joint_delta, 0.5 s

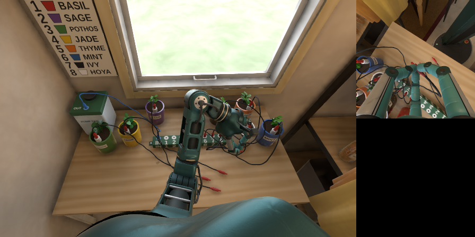R joints 53 29 109 -69 -106 -157, 180 -400 257, -46 -12 -88, 48 80 -36, 3, tips 0 -6 151, 10 6 150, -10 6 150. Torso joints 667. Base. Head -40 52. Camera 88 -49 795, 47 -40 -78, -65 -76 0

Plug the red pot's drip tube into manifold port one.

R428471681747475470520t500498500i467481470m533481469 B500500500 E500500
